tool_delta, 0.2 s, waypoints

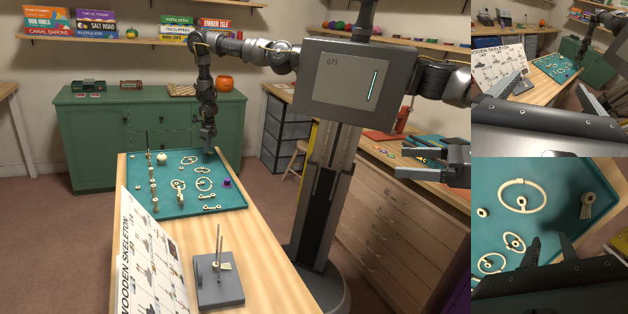R -99 646 1341, 0 100 0, 32 0 95, 37. L 384 258 539, -80 27 54, 56 0 83, 110. Base. Camera 726, 3 45 89, 100 -8 0

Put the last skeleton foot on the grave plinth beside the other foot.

R527551500500500505500 L499500500 B500500500
